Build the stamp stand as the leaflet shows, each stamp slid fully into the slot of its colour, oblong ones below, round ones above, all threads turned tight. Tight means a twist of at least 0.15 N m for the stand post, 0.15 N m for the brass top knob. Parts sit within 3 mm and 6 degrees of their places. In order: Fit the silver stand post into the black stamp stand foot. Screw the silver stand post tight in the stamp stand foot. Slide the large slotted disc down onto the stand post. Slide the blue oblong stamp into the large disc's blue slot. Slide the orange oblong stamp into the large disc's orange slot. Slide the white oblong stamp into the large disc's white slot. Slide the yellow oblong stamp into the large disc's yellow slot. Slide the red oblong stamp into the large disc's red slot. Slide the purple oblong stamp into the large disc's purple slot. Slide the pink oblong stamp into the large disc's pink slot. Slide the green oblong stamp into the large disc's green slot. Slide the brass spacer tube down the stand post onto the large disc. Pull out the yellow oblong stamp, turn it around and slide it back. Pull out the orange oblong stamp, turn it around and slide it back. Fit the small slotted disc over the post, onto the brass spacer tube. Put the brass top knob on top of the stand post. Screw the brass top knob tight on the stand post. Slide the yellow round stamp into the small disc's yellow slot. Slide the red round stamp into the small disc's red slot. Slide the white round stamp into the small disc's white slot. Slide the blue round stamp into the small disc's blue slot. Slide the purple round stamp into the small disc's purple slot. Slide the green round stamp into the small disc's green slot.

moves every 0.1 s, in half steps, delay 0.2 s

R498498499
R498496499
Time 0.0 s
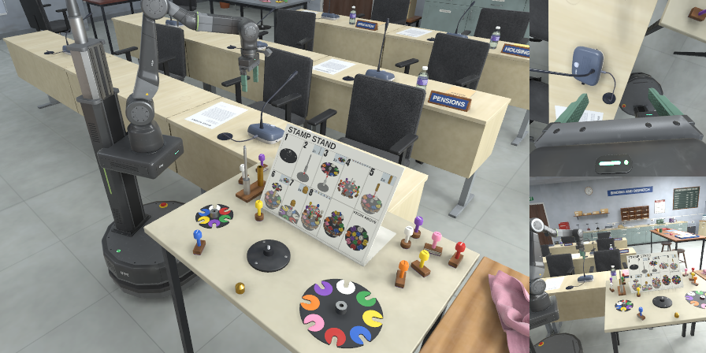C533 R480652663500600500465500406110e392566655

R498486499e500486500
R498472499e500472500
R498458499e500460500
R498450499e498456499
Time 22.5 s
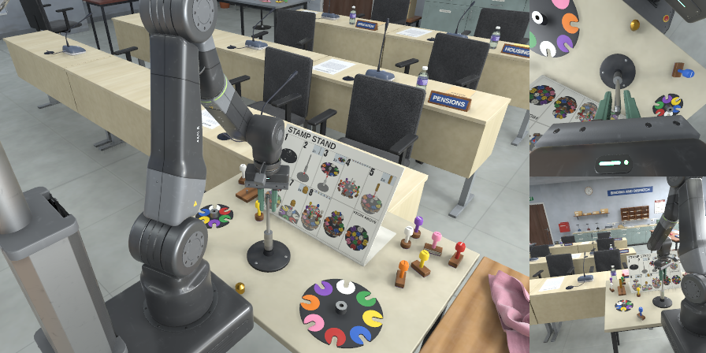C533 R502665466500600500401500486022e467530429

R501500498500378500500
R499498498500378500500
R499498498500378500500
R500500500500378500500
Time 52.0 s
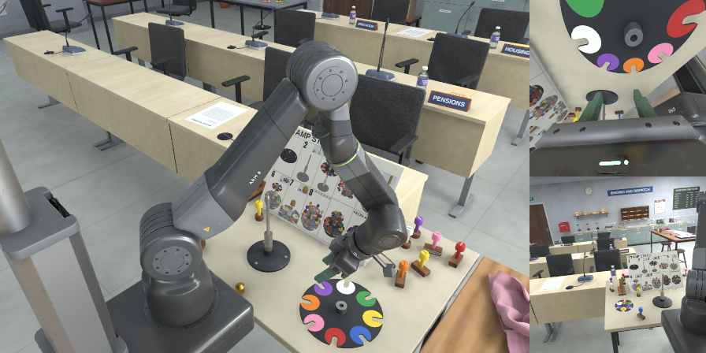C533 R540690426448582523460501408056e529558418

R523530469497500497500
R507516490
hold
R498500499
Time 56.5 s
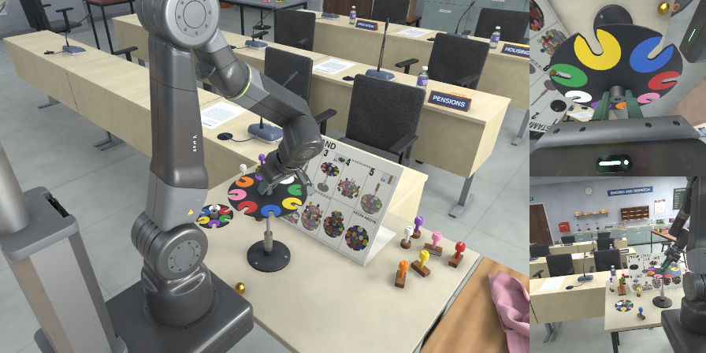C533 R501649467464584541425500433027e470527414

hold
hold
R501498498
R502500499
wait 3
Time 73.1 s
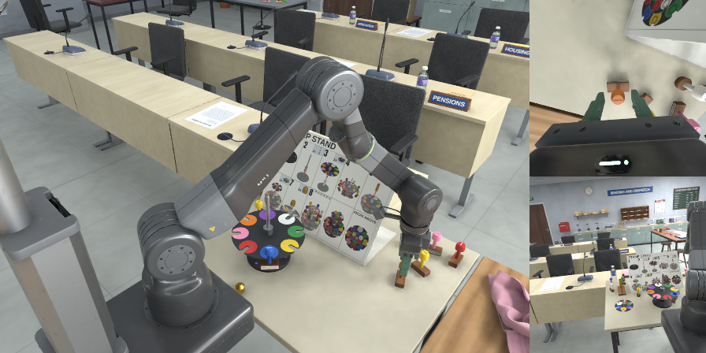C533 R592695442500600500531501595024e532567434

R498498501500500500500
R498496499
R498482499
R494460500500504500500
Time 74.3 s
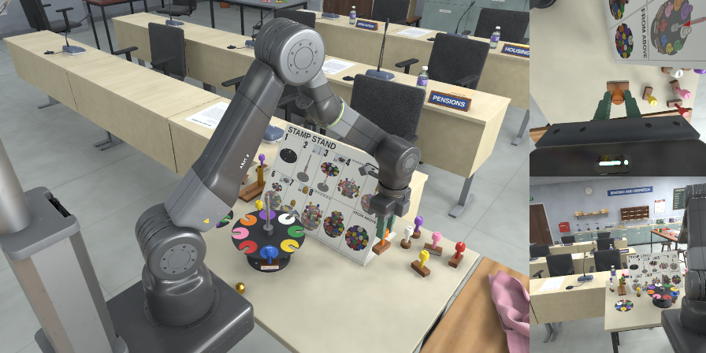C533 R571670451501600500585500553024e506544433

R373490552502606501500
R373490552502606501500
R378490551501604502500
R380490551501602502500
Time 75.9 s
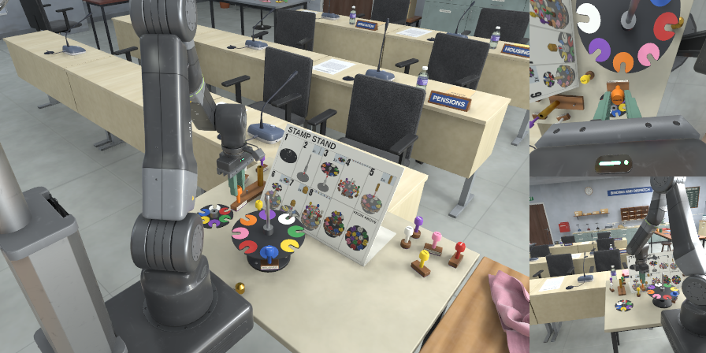C533 R477670490500600500441500420024e457535445

R510530488500502500500
hold
hold
hold
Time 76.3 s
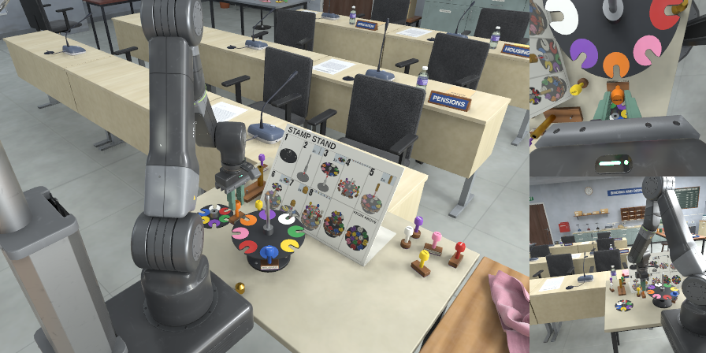C533 R478680487500600500436500423024e458538452

hold
hold
R503500497
hold
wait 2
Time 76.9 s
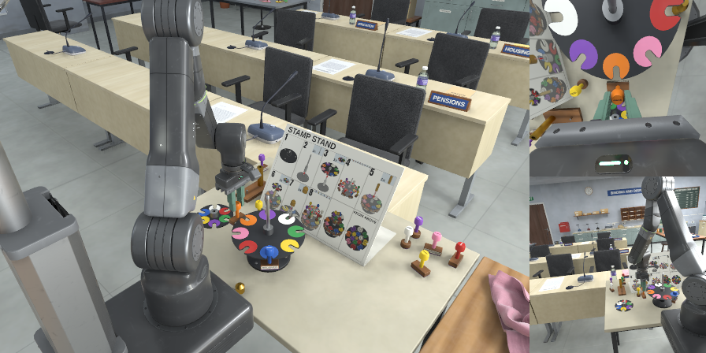C533 R478680487500600500436500423024e459538452

R508504492
R517508484
R522510479
R525508476
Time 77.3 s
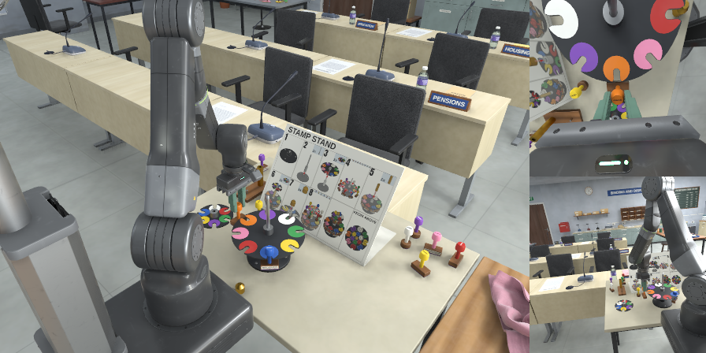C533 R480681486500600500436500423024e460538452

R525508476
R525510478
R516512486
R507512491501500498514
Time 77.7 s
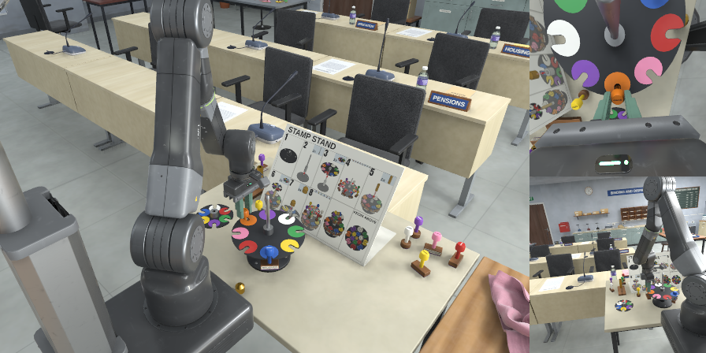C533 R485683481500600500436500423024e464539453

R501508496
hold
hold
hold
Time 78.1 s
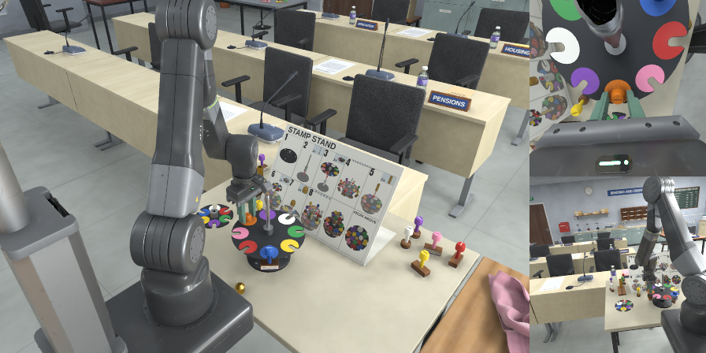C533 R486685480500600500436500423038e464540454

hold
R498482499
R499468502500500500510
R498464514500496500500
R496470528499488502500
R495482548500468500500
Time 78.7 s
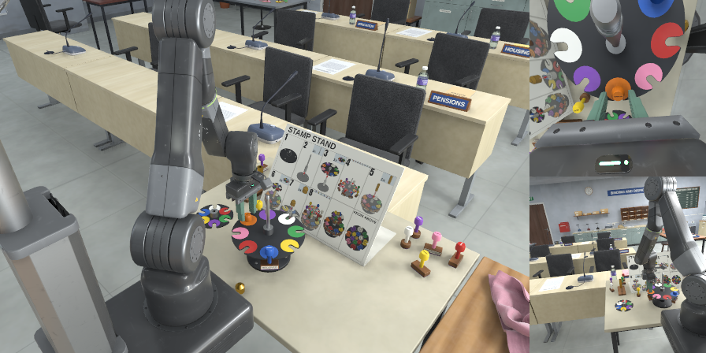C533 R486681481500600500436500423038e463537450

R494492565500448500500
R491500574500424500500
R490504580500408500500
R489506582500400500500
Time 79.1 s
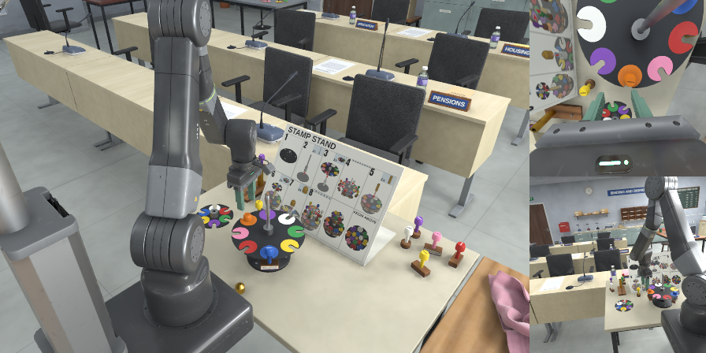C533 R485677492500600500461500408048e462539453

R491508583500398500500
R492508581500396500500
R492508581502396501500
R490508580501398502500
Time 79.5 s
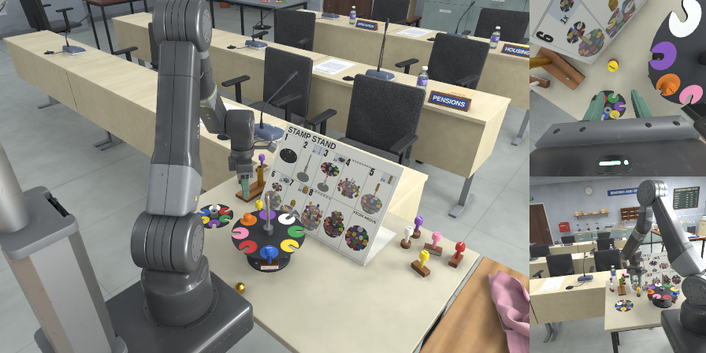C533 R483679510500600500533499406048e461546463

R490508580500398500500
R492508581500396500500
R492508581502396501500
R492508581502398501500
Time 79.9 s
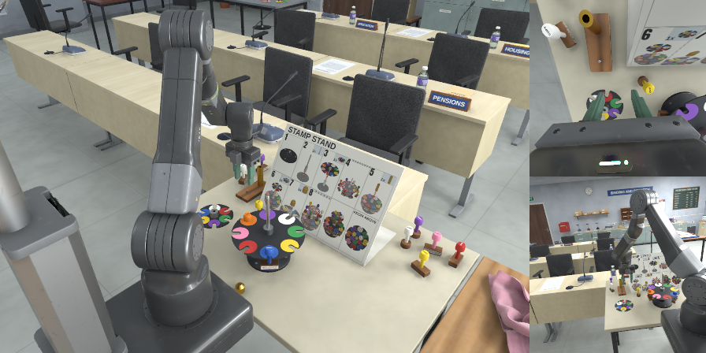C533 R481681528500600499589499454048e460553473

R490508580502398501500
R490508580500398500500
R490508580500402500500
R492510579502420501500
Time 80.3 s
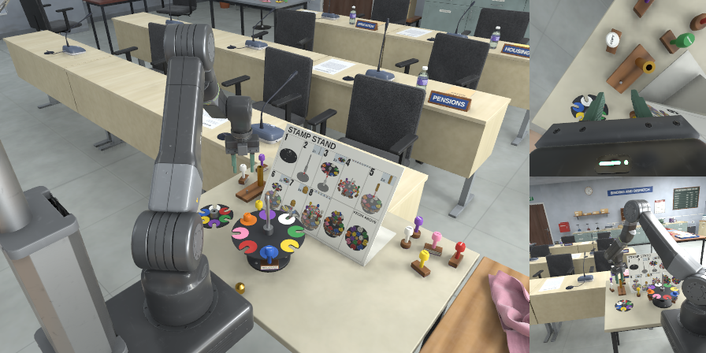C533 R479683546500600500596500528048e459563482

R492512573502442501500
R494516552502468501500
R495518532502486501500
R499510512
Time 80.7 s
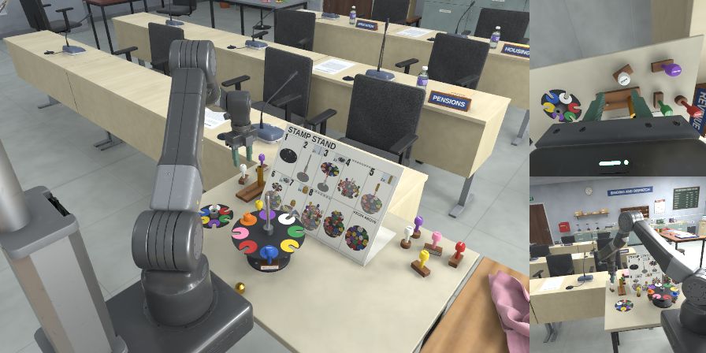C533 R477686562500600499569501572048e458574490

R499502502
hold
hold
hold
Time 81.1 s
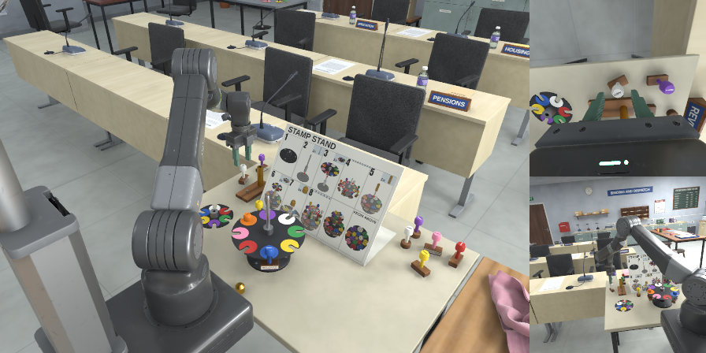C533 R477688565500600500567500575048e458576492

hold
hold
R501496496
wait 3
R499512498
R501526496
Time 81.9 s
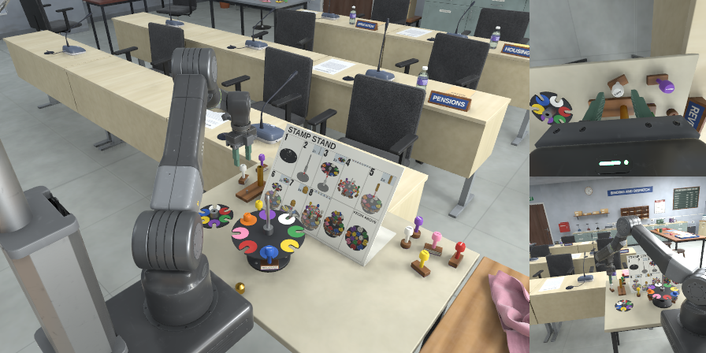C533 R477688565500600500567500575048e458576492

R501532496
R501528496500500500460
R499518498500500500460
R501504498501500498460
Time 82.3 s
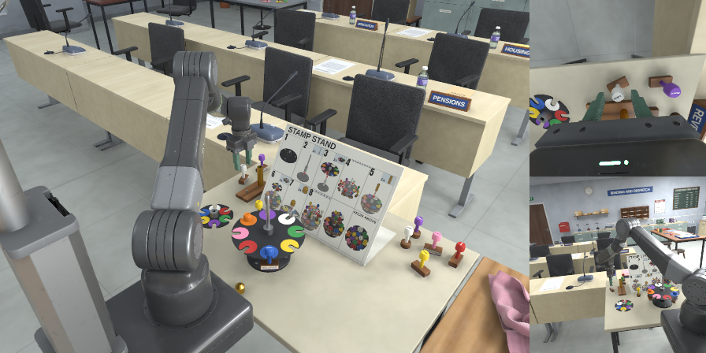C533 R477694565500600500567501575048e458579494

R501498498501500498460
R499498498500500500475
hold
R501494498
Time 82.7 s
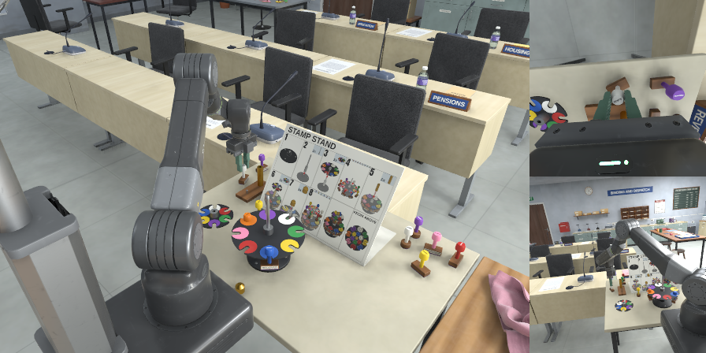C533 R477695565500600500567500574024e458580494

R501482496
R502464492500498500500
R505438476500492500500
R511420455500484500500
R518426422500472500500
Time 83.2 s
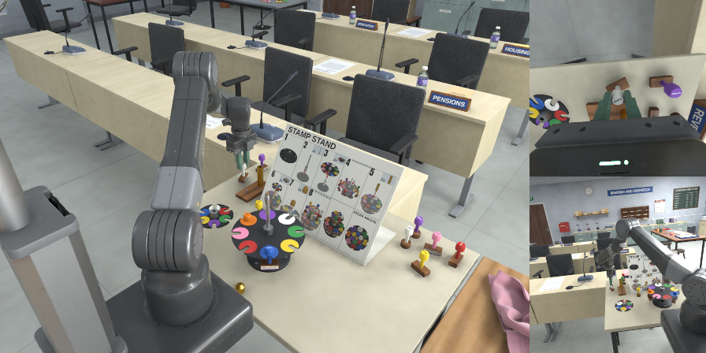C533 R477690564500600500566500575024e458575491

R524442394500460500500
R530462380500454500500
R535474375500454500500
R547482378498454499500
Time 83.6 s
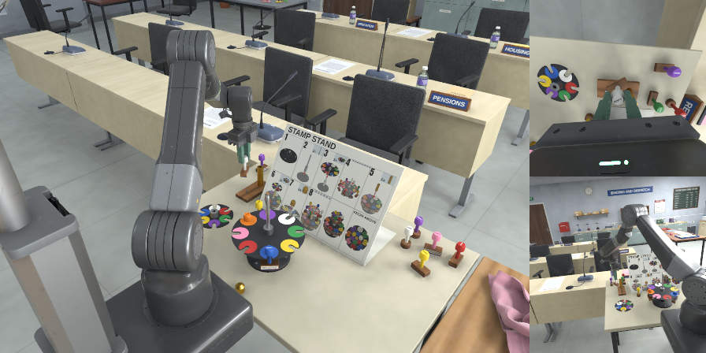C533 R481677547500600501546500589024e460557476

R562482384498454499500
R579484398498454499500
R592484410500454500500
R603484421500452500500
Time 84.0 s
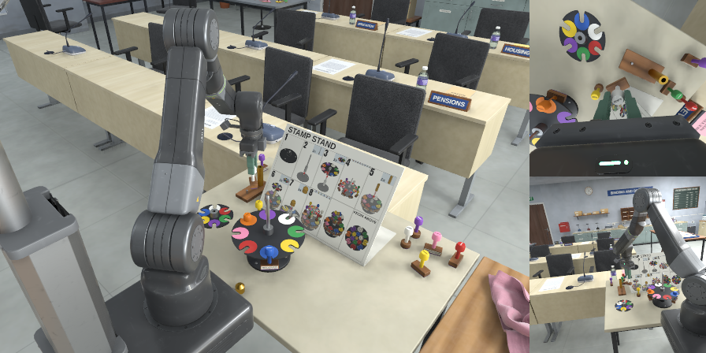C533 R492673522500600500514500599024e467546463

R609486429500454500500
R604496432499456498500
R591508428499460498500
R558526427501468498500
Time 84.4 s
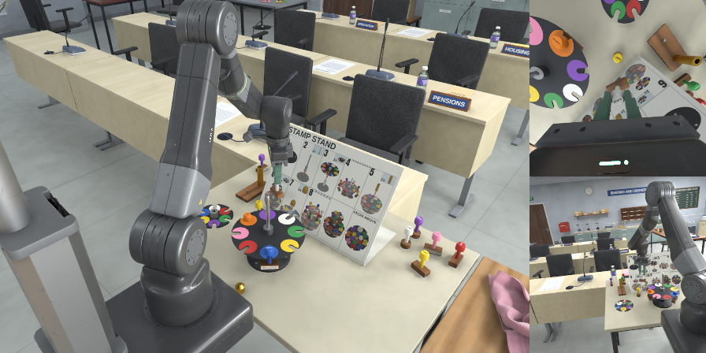C533 R514670506499600500480499598024e478543455

R523540432500480500500
R498540449498490499500
R490532470
R491516487
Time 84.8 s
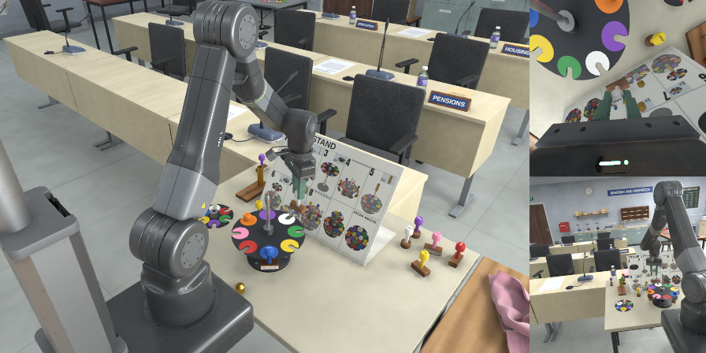C533 R524676491499600500461500592024e484544453

hold
hold
hold
R492504492502498501500
